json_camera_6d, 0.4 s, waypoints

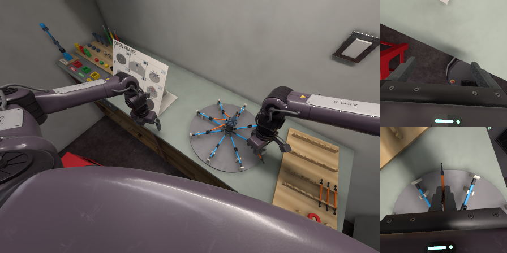R 299 111 639, 13 65 75, -86 45 -25, 4. L -220 -4 760, 0 51 86, 96 23 -13, 110. Base. Camera 1482, 0 -50 -86
{"right": {"position": [0.299, 0.111, 0.639], "rotation": [0.502, 0.608, -0.615, -0.856, 0.453, -0.251], "gripper": 0.004}, "left": {"position": [-0.220, -0.004, 0.760], "rotation": [0.263, -0.832, 0.488, 0.965, 0.227, -0.135], "gripper": 0.110}, "base": [0.000, 0.000, 0.000]}

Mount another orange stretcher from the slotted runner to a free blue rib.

{"right": {"position": [0.204, 0.049, 0.655], "rotation": [-0.261, 0.796, -0.547, -0.965, -0.220, 0.140], "gripper": 0.000}, "left": {"position": [-0.220, -0.003, 0.760], "rotation": [0.264, -0.833, 0.487, 0.965, 0.227, -0.134], "gripper": 0.110}, "base": [0.000, 0.000, 0.000]}
